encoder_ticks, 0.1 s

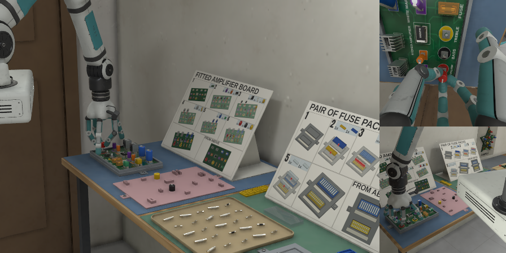R joints -51 48 108 0 24 -98, 373 382 46, 0 0 -100, -86 52 0, 12, tips 0 -13 146, 90 -29 145, 8 12 146, -8 12 146, -90 -29 145. Torso joints 761. Base. Camera 228 -1583 650, 21 94 -27, 98 -22 0
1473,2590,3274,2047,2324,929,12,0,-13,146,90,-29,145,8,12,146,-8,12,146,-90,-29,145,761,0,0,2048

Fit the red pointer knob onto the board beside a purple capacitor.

1472,2601,3270,2047,2319,920,1,0,8,131,90,-29,145,-3,-5,134,3,-4,134,-90,-29,144,761,0,0,2048
